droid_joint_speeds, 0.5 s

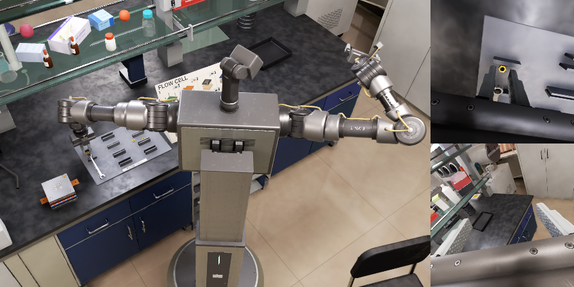R joints 61 113 -20 139 -61 -16 -28, 404 -540 644, 93 -22 -29, -28 -94 -18, 110. L joints 47 76 -90 70 -48 4 -59, 327 679 39, 0 0 -100, 58 -82 0, 21. Torso joints 926. Base. Camera -1045 56 1710, 65 -1 -76, 3 -100 3

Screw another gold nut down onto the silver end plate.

[0.01, 0.00, -0.01, 0.00, 0.00, 0.00, 0.00, 0.00, 0.04, -0.06, -0.15, -0.08, 0.10, 0.05, 0.02, 0.81, 0.001, 0.000, 0.000, 0.000]
